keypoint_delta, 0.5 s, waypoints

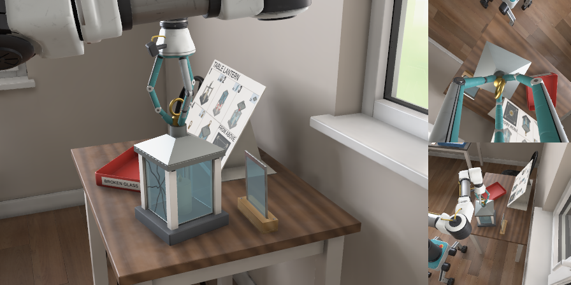R -84 346 1095, 0 100 0, -50 0 86, 19, tips 0 -16 198, 14 7 199, -15 7 199. Base. Camera 605, 0 35 94, 100 1 0

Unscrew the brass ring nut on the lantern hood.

R500498502503501539495501461t500518494i478489491m525489490 B500500500
